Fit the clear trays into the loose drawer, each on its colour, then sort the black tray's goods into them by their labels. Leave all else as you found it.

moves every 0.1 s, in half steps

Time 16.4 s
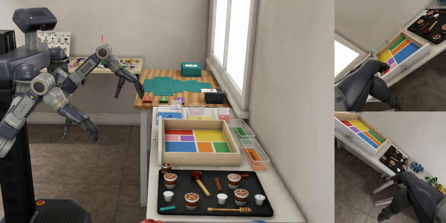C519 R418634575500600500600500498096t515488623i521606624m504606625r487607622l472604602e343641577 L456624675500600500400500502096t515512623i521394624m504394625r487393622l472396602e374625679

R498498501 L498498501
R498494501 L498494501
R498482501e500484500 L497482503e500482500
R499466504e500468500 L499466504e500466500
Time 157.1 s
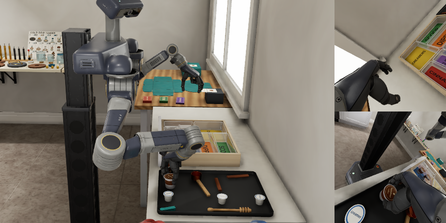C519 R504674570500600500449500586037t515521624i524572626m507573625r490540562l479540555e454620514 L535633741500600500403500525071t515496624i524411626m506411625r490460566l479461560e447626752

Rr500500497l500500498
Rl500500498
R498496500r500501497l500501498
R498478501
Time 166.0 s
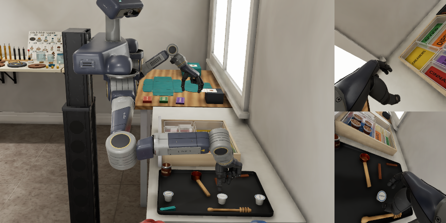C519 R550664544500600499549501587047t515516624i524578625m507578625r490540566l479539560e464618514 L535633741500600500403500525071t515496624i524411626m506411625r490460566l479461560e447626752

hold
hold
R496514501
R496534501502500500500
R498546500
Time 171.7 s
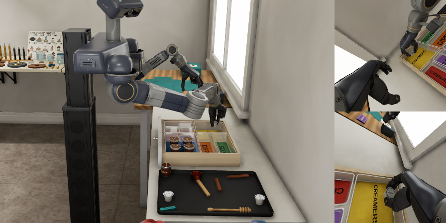C519 R562668701500600499549501587021t515528624i523564625m506565625r490543556l478542551e526610603 L535634741500600500403500525071t515496624i524411626m506411625r490460566l479461560e447626752

R501562496
R501540494t500508498m500495499
R499520498t500507499i500497499m500496499
R496506499
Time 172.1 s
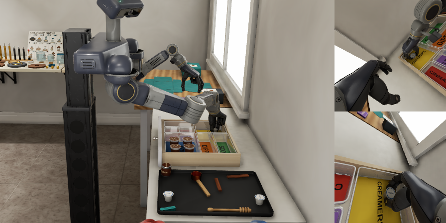C519 R562676701500600500549500587022t514527624i523563625m506564625r490543556l478542551e524615604 L535633741500600500403500525071t515496624i524411626m506411625r490460566l479461560e447626752

R497502497
Rt501509498i499496499
Rt501510497m500495498
Rt501511497i499495499
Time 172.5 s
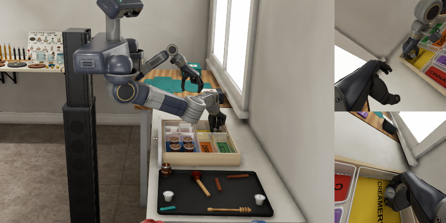C519 R562676701500600500549500587021t514528624i523564625m506564625r490543556l478542551e524615604 L535634741500600500403500525071t515496624i524411626m506411625r490460566l479461560e447626752

hold
hold
Rt500505499i500498499m500497499
Rt501500500i500501500m500500501
Rt500499500i500502500m500502500
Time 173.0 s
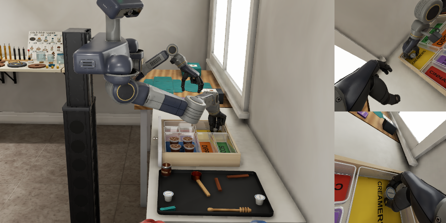C519 R562676701500600500549500587023t515527624i523564625m506565626r490543556l478542551e524615604 L535634741500600500403500525071t515496624i524411626m506411625r490460566l479461560e447626752

Rt500498500i500503500m500503500
Rt500496500i500504500m500504499
Rt500492500i500509500m500508500r500499502l500499501
Ri500509500m500508500r500500504l500500503
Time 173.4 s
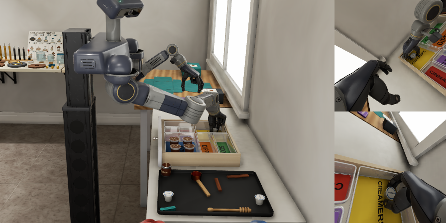C519 R562677700500600500549500587036t515521624i523572625m506572625r490543557l478541552e524616604 L535634741500600500403500525071t515496624i524411626m506411625r490460566l479461560e447626752

Ri500506500r500499504l500499503
Rl501498506
Rr500497504
Rr500498504l500500503
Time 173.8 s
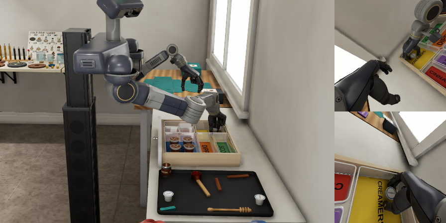C519 R562676700500600500549500587042t515518624i523575625m506576625r490540562l478539558e524616604 L535634741500600500403500525071t515496624i524411626m506411625r490460566l479461560e447626752

Rr500499504l500500502
hold
Rr500500502
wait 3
R497498495
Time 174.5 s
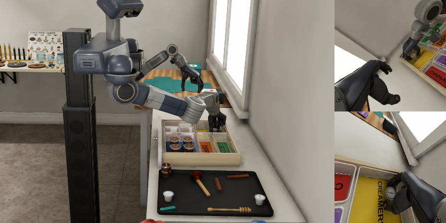C519 R562676700500600500549500587042t515518624i523575625m506576625r490540566l478539559e524616604 L535634741500600500403500525071t515496624i524411626m506411625r490460566l479461560e447626752

hold
hold
hold
R499474498
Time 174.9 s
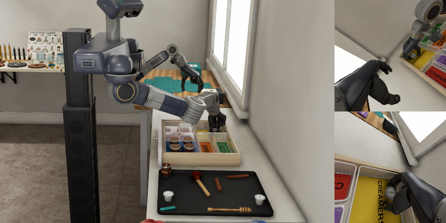C519 R562676700500600500549500587042t515518624i523575625m506576625r490540566l478539559e524616604 L535634741500600500403500525071t515496624i524411626m506411625r490460566l479461560e447626752

R499448496
R500426485e518466480
R502416469502502499500t500497500i500503500m500503500e522464462
R506432437505502497500e520480431
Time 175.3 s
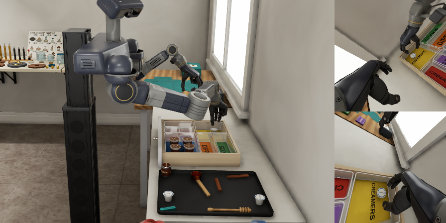C519 R563660696501600502550498587045t515517624i523577625m506577625r490540566l478539559e527609598 L535634741500600500403500525071t515496624i524411626m506411625r490460566l479461560e447627752

R510460410505504497500m500502500e511502406
R512484394505506497500e503512398
R513496392505504497500e493518397
R510500393505504497500e482520399
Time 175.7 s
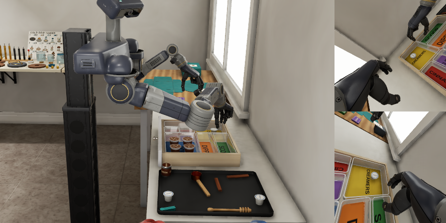C519 R566657673504600506553493585048t514515624i523578625m506578625r490540566l478539559e528611575 L535634741500600500403500525071t515496624i524411626m506411625r490460566l479461560e447627752

R510500393505504497500e475520403
R510500393505504497500e468518407
R510500393505506497500e460518412
R512500394505506497500e455516416
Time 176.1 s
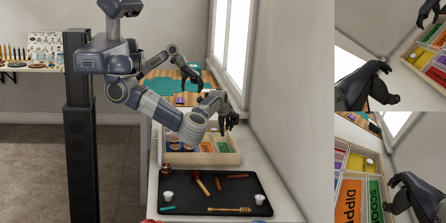C519 R569657649507599510556488582048t514515624i523578625m506578625r490540566l478539559e521616554 L535633741500600500403500525071t515496624i524411626m506411625r490460566l479461560e447626752

R512500394505504497500e450516421
R510500393505504497500e446514429
R510498393505504497500e442514434
R512498394505504497500e441514442
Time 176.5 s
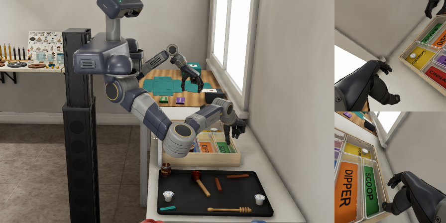C519 R572657626510599513558483579048t514515624i523578625m506578625r490540566l478539559e508619537 L535634741500600500403500525071t515496624i524411626m506411625r490460566l479461560e447627752

R512500394505506497500e440512450
R512500394505506497500e439512456
R510500393505504497500e441512462
R510500393505504495500e446512470
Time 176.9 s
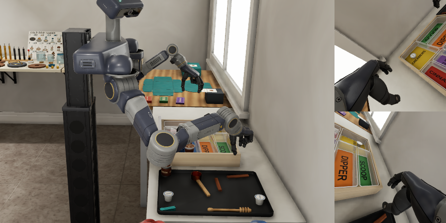C519 R575657606513598517561479577048t514515624i523578625m506578625r490540566l478539559e494622527 L535634741500600500403500525071t515496624i524411626m506411625r490460566l479461560e447626752

R512500394505506495500
R512498394505506497500
R512500394503504497500
R512500394503504495500e469506490
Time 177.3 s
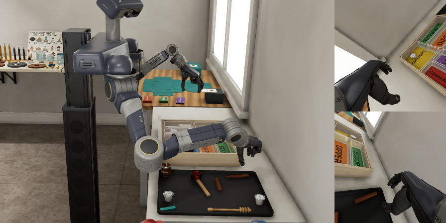C519 R578657579518596520563473573048t514515624i523578625m506578625r490540566l478539559e484626523 L535633741500600500403500525071t515496624i524411626m506411625r490460566l479461560e447627752

R510500395505506495500e476502490
R510498395505506497500e483500494
R512500394503504497500e493498496
R512502396503504495500e499496498
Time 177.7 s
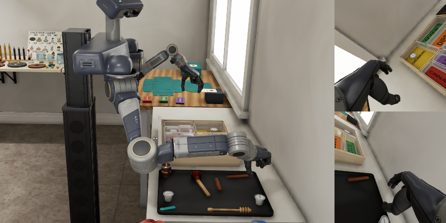C519 R581657556522595523565468569048t514515624i523578625m506578625r490540566l478539559e479626521 L535633741500600500403500525071t515496624i524411626m506411625r490460566l479461560e447627752

R510508402505506495500e504496499
R507522432
R503534466500502498500
R501526488
